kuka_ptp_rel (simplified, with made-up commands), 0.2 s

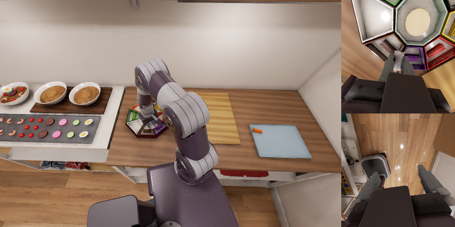R joints 39 28 9 99 0 44 -39, 380 -445 253, 0 0 -100, 0 -100 0, 94. L joints 112 27 49 85 2 19 1, -74 521 79, 1 0 -100, 91 41 1, 23. Torso joints 758. Base. Head 78 56. Camera -45 70 842, 12 55 -83, 98 -21 0

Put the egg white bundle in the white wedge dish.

L: PTP_REL {A1 5.21, A2 6.50, A3 -4.50, A4 -7.59, A5 0.89, A6 5.79, A7 -2.78}
L: GRIP(20.4)
